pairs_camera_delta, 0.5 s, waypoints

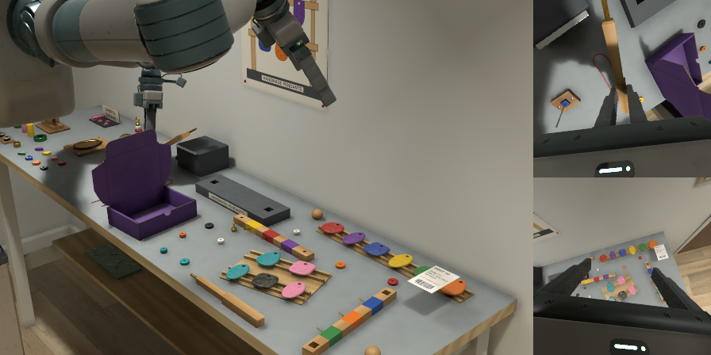R 87 -182 1318, 45 60 66, 33 58 -75, 128. L -330 -77 1981, -5 99 11, 31 13 -94, 19. Base. Camera 826, -2 -92 -40

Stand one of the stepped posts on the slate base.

R: position x=+0 y=+0 z=+0 rotation rx=+0.0 ry=+0.0 rz=-0.1 | L: position x=+84 y=-29 z=-23 rotation rx=-2.7 ry=+36.2 rz=-22.0 grip=-8 | base forward=+0 left=+0 turn_left=+0.0
